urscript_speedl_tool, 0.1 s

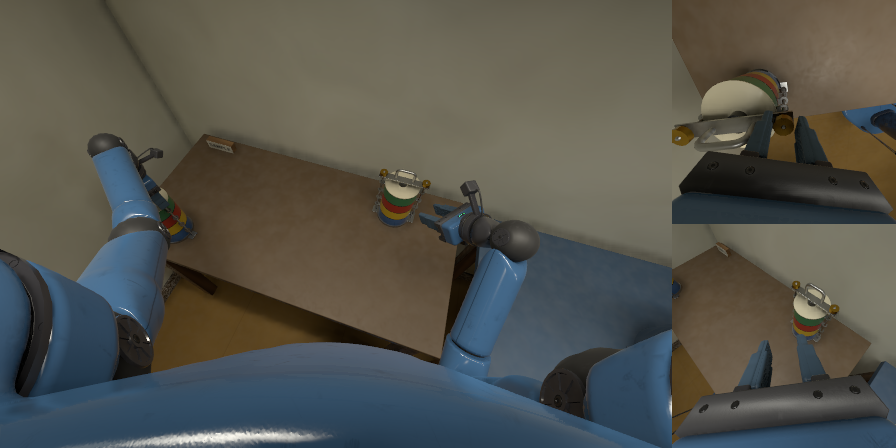R 242 589 367, -34 66 67, 85 -9 53, 36. L -556 714 494, 0 100 0, 77 0 -64, 33. Base. Camera 1697, 0 87 50, 100 0 0

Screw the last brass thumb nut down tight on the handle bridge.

speedl(in_tool([0.000, 0.000, 0.000, 0.00, 0.00, 0.00]), a=5) # right
rq_move(156) # right
speedl(in_tool([0.000, 0.000, 0.000, 0.00, 0.00, -1.87]), a=5) # left
rq_move(165) # left
set_base([0.000, 0.000, 0.00])
